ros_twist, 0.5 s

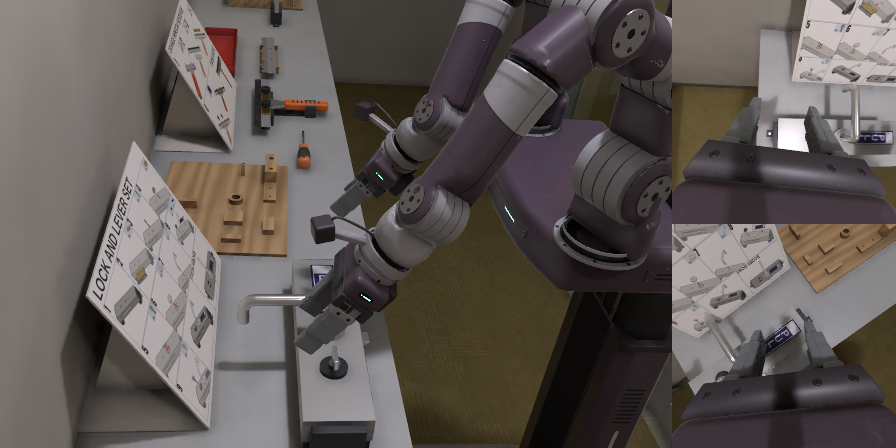R 399 -9 250, 52 -25 -81, -43 -90 0, 54. L 474 310 264, 57 -5 -82, -11 -99 -1, 60. Base. Camera 539 987 879, -10 -82 -56, -99 7 8

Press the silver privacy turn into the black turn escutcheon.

right_twist: {linear: {x: 0.000, y: 0.000, z: 0.000}, angular: {x: 0.00, y: 0.00, z: 0.00}}
right_gripper: {position: 0.054}
left_twist: {linear: {x: 0.000, y: 0.000, z: 0.000}, angular: {x: 0.00, y: 0.00, z: 0.00}}
left_gripper: {position: 0.060}
cmd_vel: {linear: {x: 0.000, y: 0.000}, angular: {z: 0.000}}
